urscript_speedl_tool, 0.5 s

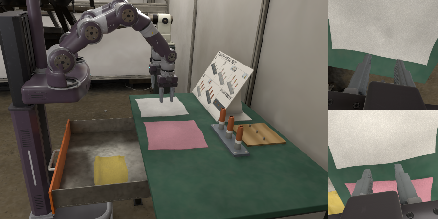R 30 507 1252, -1 100 0, 97 1 23, 41. L -19 506 1452, 0 100 1, -97 0 -24, 42. Base. Camera 1414, 2 41 91, 100 -4 0

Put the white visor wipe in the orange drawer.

speedl(in_tool([0.007, 0.001, 0.108, -0.02, 0.00, 0.02]), a=5) # right
rq_move(144) # right
speedl(in_tool([-0.004, -0.003, 0.109, 0.00, 0.00, 0.00]), a=5) # left
rq_move(140) # left
set_base([0.000, 0.000, 0.000])
